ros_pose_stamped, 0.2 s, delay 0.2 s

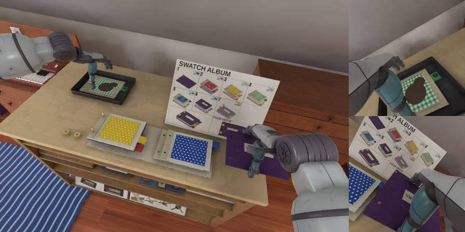R 758 -478 132, -1 0 -100, 99 15 -1, 119, tips 22 -24 145, 30 140 147, 6 136 151. L 924 285 77, 2 -10 -99, -99 -15 0, 119, tips 21 26 145, 30 -143 145, 6 -143 146. Base. Camera 369 -301 672, 61 19 -77, 37 -92 7
right_pose: {position: {x: 0.7576, y: -0.4778, z: 0.1316}, orientation: {x: -0.651, y: -0.759, z: 0.002, w: 0.002}}
right_gripper: {position: 0.1190}
right_thumb: {thumb_x: 0.0222, thumb_y: -0.0243, thumb_z: 0.1449}
right_index: {index_x: 0.0300, index_y: 0.1398, index_z: 0.1472}
right_middle: {middle_x: 0.0062, middle_y: 0.1360, middle_z: 0.1505}
left_pose: {position: {x: 0.9235, y: 0.2848, z: 0.0775}, orientation: {x: 0.756, y: -0.652, z: 0.041, w: 0.032}}
left_gripper: {position: 0.1190}
left_thumb: {thumb_x: 0.0213, thumb_y: 0.0258, thumb_z: 0.1448}
left_index: {index_x: 0.0303, index_y: -0.1426, index_z: 0.1454}
left_middle: {middle_x: 0.0059, middle_y: -0.1432, middle_z: 0.1465}
base: {forward: 0.0000, left: 0.0000, turn_left: 0.000}

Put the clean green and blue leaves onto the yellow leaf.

right_pose: {position: {x: 0.7572, y: -0.4779, z: 0.1322}, orientation: {x: -0.651, y: -0.759, z: 0.003, w: 0.001}}
right_thumb: {thumb_x: 0.0198, thumb_y: -0.0204, thumb_z: 0.1459}
right_index: {index_x: 0.0295, index_y: 0.1279, index_z: 0.1513}
right_middle: {middle_x: 0.0058, middle_y: 0.1303, middle_z: 0.1516}
left_pose: {position: {x: 0.8470, y: 0.2693, z: 0.1114}, orientation: {x: 0.755, y: -0.655, z: 0.024, w: 0.022}}
left_thumb: {thumb_x: 0.0213, thumb_y: 0.0263, thumb_z: 0.1443}
left_index: {index_x: 0.0302, index_y: -0.1428, index_z: 0.1451}
left_middle: {middle_x: 0.0059, middle_y: -0.1432, middle_z: 0.1464}
